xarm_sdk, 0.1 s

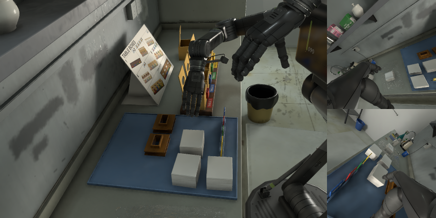R 483 -111 126, 9 -4 -99, 37 93 0, 96, tips 15 -18 120, 20 108 123, 4 113 122, -12 113 118, -29 110 98. L 433 291 473, 0 0 -100, -100 0 0, 96, tips 15 12 123, 21 -106 124, 4 -106 125, -13 -107 122, -28 -104 102. Base. Camera 732 864 793, -10 -83 -56, -98 18 -9
right.set_servo_cartesian([482.6, -110.6, 126.1, -179.8, 5.9, 158.5])
right.set_gripper_position(850)
right.move_thumb(15.4, -17.9, 120.2)
right.move_index(20.5, 107.6, 123.4)
right.move_middle(4.2, 112.7, 121.8)
right.move_ring(-12.5, 112.9, 118.4)
right.move_little(-28.6, 110.3, 98.0)
left.set_servo_cartesian([433.2, 291.1, 472.8, 179.9, 0.1, -90.0])
left.set_gripper_position(850)
left.move_thumb(15.0, 12.0, 123.1)
left.move_index(21.1, -105.7, 124.2)
left.move_middle(4.0, -106.2, 125.3)
left.move_ring(-12.5, -106.9, 121.5)
left.move_little(-28.1, -104.4, 102.2)
base.move(0.0, 0.0, 0.0)

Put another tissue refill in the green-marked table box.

right.set_servo_cartesian([505.7, -62.4, 117.7, -180.2, 6.9, 159.0])
right.move_thumb(15.4, -18.0, 120.2)
right.move_index(21.3, 111.7, 120.9)
right.move_ring(-12.4, 113.1, 118.6)
right.move_little(-28.6, 110.4, 97.9)
left.set_servo_cartesian([433.3, 291.4, 472.7, 180.0, 0.1, -90.0])
